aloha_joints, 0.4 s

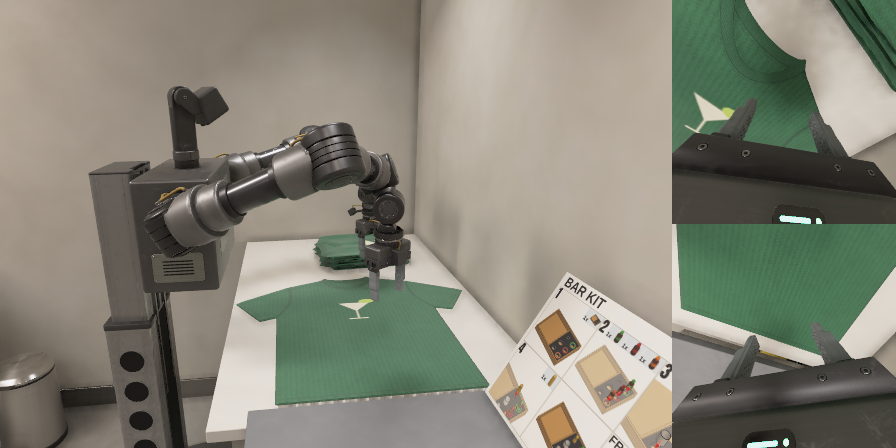R joints 118 24 -119 102 -68 22 -141, 532 -205 1004, -1 1 -100, 81 58 0, 74. L joints 109 31 -125 87 -65 17 87, 582 305 922, 0 0 -100, 85 53 0, 74. Torso joints 712. Base. Camera 314 -1234 1470, 9 96 -27, 100 -10 -2
[1.895, 0.540, -2.183, 1.525, -1.141, 0.298, 1.525, 0.67, 2.065, 0.425, -2.084, 1.775, -1.187, 0.388, -2.453, 0.67, 0.712, 0.000, 0.000, 0.000]

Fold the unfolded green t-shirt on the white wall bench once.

[1.845, 0.502, -2.196, 1.411, -1.124, 0.313, 1.261, 0.60, 1.946, 0.453, -2.148, 1.578, -1.159, 0.331, -2.404, 0.60, 0.712, 0.000, 0.000, 0.000]
